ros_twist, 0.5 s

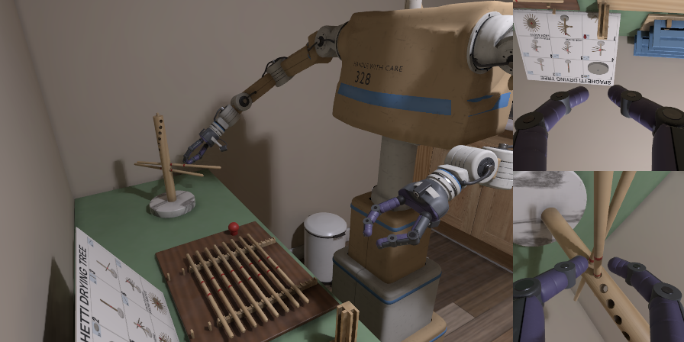R 471 -564 199, 79 -1 -61, 48 62 62, 19, tips 0 -18 146, 0 17 147. L 359 255 284, 89 -11 -44, 7 99 -11, 18, tips 0 17 146, 0 -17 146. Base. Camera 792 621 654, -42 -82 -39, -88 48 -5

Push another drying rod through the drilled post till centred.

right_twist: {linear: {x: 0.011, y: 0.010, z: -0.019}, angular: {x: 0.00, y: 0.00, z: 0.00}}
right_gripper: {position: 0.018}
right_thumb: {thumb_x: 0.000, thumb_y: 0.004, thumb_z: 0.000}
right_index: {index_x: 0.000, index_y: -0.004, index_z: 0.001}
left_twist: {linear: {x: 0.000, y: 0.000, z: 0.000}, angular: {x: 0.00, y: 0.00, z: 0.00}}
left_gripper: {position: 0.019}
left_thumb: {thumb_x: 0.000, thumb_y: 0.000, thumb_z: 0.000}
left_index: {index_x: 0.000, index_y: 0.000, index_z: 0.000}
cmd_vel: {linear: {x: 0.000, y: 0.000}, angular: {z: 0.000}}
